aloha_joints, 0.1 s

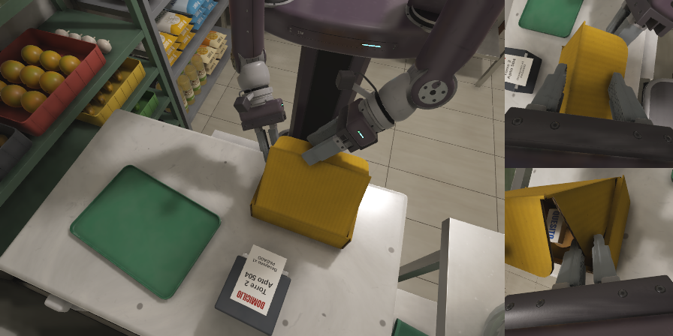R joints -2 7 74 96 145 46 27, 426 -84 115, 61 44 -66, 30 -90 -32, 16. L joints -8 10 50 98 97 38 -1, 434 -1 193, 27 -65 -71, -93 2 -37, 56. Torso joints 812. Base. Camera 770 -11 682, -46 -17 -87, -30 95 -3
[-0.139, 0.180, 0.869, 1.717, 1.694, 0.660, -0.014, 0.60, -0.032, 0.130, 1.289, 1.678, 2.529, 0.809, 0.474, 0.17, 0.812, 0.000, 0.000, 0.000]

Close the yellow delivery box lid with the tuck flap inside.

[-0.136, 0.194, 0.884, 1.701, 1.708, 0.662, -0.033, 0.61, -0.030, 0.132, 1.288, 1.677, 2.521, 0.811, 0.478, 0.15, 0.812, 0.000, 0.000, 0.000]
